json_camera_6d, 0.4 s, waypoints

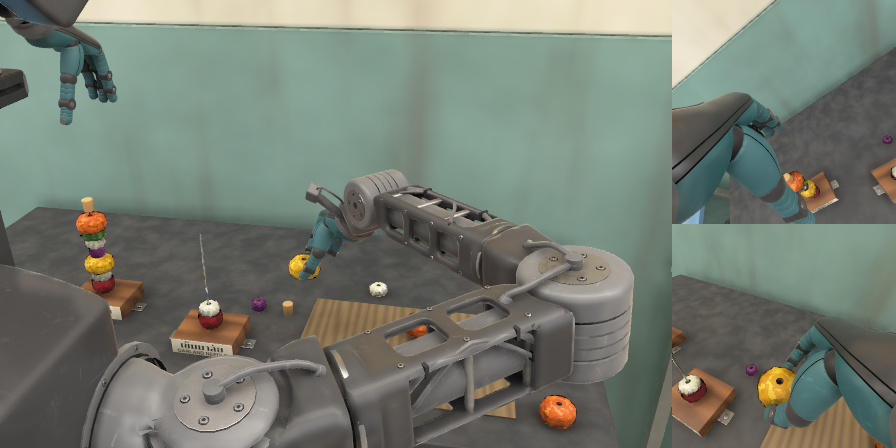R -48 64 1057, -49 78 40, 3 -45 89, 28, tips 15 17 125, 14 75 125, 7 45 64, -10 42 57. L -368 -177 968, 1 90 44, -21 44 -88, 96, tips 15 12 123, 21 -106 124, 4 -106 125, -13 -107 122. Base. Camera 681, -1 -90 -44
{"right": {"position": [-0.048, 0.064, 1.057], "rotation": [-0.873, -0.448, -0.192, 0.031, -0.445, 0.895], "gripper": 0.028, "thumb": [0.015, 0.017, 0.125], "index": [0.014, 0.075, 0.125], "middle": [0.007, 0.045, 0.064], "ring": [-0.010, 0.042, 0.057]}, "left": {"position": [-0.368, -0.177, 0.968], "rotation": [0.978, 0.081, -0.191, -0.207, 0.437, -0.875], "gripper": 0.096, "thumb": [0.015, 0.012, 0.123], "index": [0.021, -0.106, 0.124], "middle": [0.004, -0.106, 0.125], "ring": [-0.013, -0.107, 0.122]}, "base": [0.000, 0.000, 0.000]}

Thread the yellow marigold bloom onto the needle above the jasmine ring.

{"right": {"position": [-0.168, -0.012, 1.030], "rotation": [-0.873, -0.447, -0.193, 0.029, -0.445, 0.895], "gripper": 0.013, "thumb": [0.015, 0.025, 0.124], "index": [0.015, 0.067, 0.124], "middle": [0.007, 0.045, 0.064], "ring": [-0.010, 0.041, 0.058]}, "left": {"position": [-0.368, -0.177, 0.968], "rotation": [0.978, 0.081, -0.191, -0.207, 0.437, -0.875], "gripper": 0.096, "thumb": [0.015, 0.012, 0.123], "index": [0.021, -0.106, 0.124], "middle": [0.004, -0.106, 0.125], "ring": [-0.013, -0.107, 0.122]}, "base": [0.000, 0.000, 0.000]}
